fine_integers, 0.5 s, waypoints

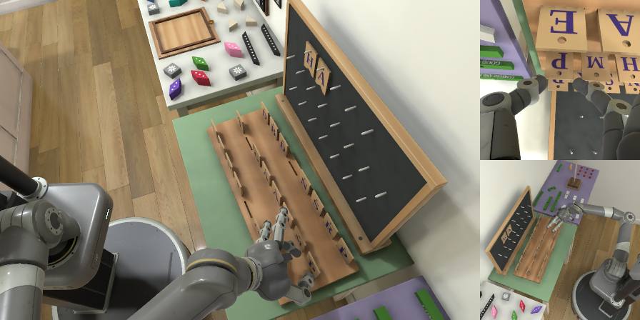R 707 -81 110, 61 24 -75, -37 93 0, 38, tips 0 -31 176, 30 123 159, 0 30 178, -30 124 157. Base. Camera 630 -249 851, -7 53 -85, 100 0 -8
70713,-8128,11041,-4512,23862,1755,3768,0,-3140,17578,3034,12264,15886,0,2957,17774,-3034,12433,15711,0,0,0

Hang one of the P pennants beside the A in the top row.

71833,-7496,9047,-4506,23929,1633,3794,0,-3141,17557,3034,12608,15547,0,2966,17768,-3034,12410,15715,-6,0,-3
